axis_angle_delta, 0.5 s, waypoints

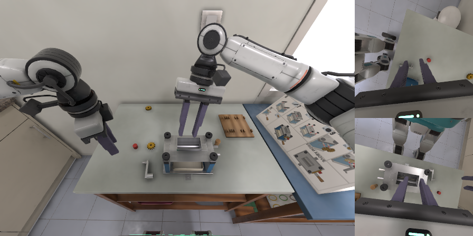R 393 -35 209, -30 17 -94, -4 98 19, 36. L 362 218 174, 0 1 -100, 88 47 1, 36. Base. Head 0 46. Camera 151 0 526, 70 0 -72, 0 -100 0

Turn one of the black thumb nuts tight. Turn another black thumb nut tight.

right position: 3.8 -8.3 -3.3; rotation: -0.03 -0.42 0.91 42.4
left position: -0.7 -7.6 -0.4; rotation: 0.00 0.00 1.00 52.2
base: 0.0 0.0 0.0
head: -0.1 0.0
